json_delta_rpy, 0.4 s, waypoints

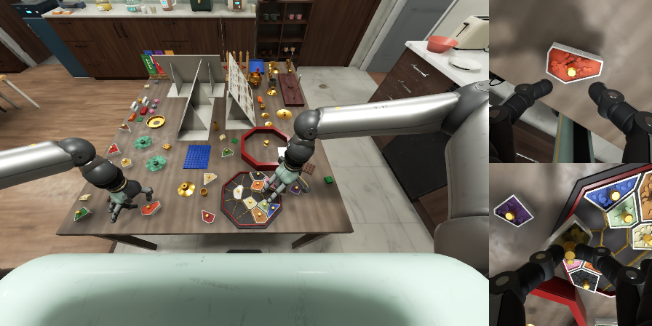R 420 -155 134, -1 1 -100, -54 84 1, 8, tips 0 -15 145, 23 89 140, 0 11 146, -23 81 144. L 365 420 91, -2 1 -100, 57 -82 -2, 35, tips 0 28 145, 23 -102 129, 0 -26 147, -23 -102 129. Base. Head 0 56. Camera 124 3 728, 56 0 -83, 0 -100 0

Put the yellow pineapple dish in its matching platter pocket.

{"right": {"position": {"x": 21.3, "y": 45.3, "z": -14.1}, "rotation": {"roll": 0.3, "pitch": -0.2, "yaw": -38.3}, "grip": 0.00, "thumb": {"thumb_x": 0.0, "thumb_y": 11.0, "thumb_z": -4.3}, "index": {"index_x": 0.0, "index_y": 0.5, "index_z": -0.1}, "middle": {"middle_x": 0.0, "middle_y": -17.1, "middle_z": -7.8}, "ring": {"ring_x": 0.0, "ring_y": -0.4, "ring_z": 0.2}}, "left": {"position": {"x": 0.5, "y": 1.5, "z": -12.1}, "rotation": {"roll": 0.4, "pitch": 0.0, "yaw": 0.3}, "thumb": {"thumb_x": 0.0, "thumb_y": 0.0, "thumb_z": -0.2}, "index": {"index_x": 0.0, "index_y": 0.1, "index_z": 0.0}, "middle": {"middle_x": 0.0, "middle_y": 0.1, "middle_z": -0.1}, "ring": {"ring_x": 0.0, "ring_y": 0.1, "ring_z": 0.0}}, "head": {"pan": 0.1, "tilt": -0.1}}
